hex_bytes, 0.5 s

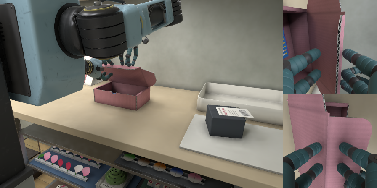R -64 160 920, -12 99 -4, -37 -8 -93, 25, tips 19 -19 131, 19 21 131, -19 19 132, -19 -19 131. L -160 190 909, 44 23 87, 10 -97 20, 32, tips 19 26 131, 19 -21 131, -19 -22 131, -19 26 130. Base. Camera 1223, 0 33 95, 100 -1 0

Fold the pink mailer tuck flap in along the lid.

80D69383AADE7FE7B9D128008008008007F280480080080080080080083D95D7E1EF58C6790C0A8007F27FF8008008008008008008007D3810800800800
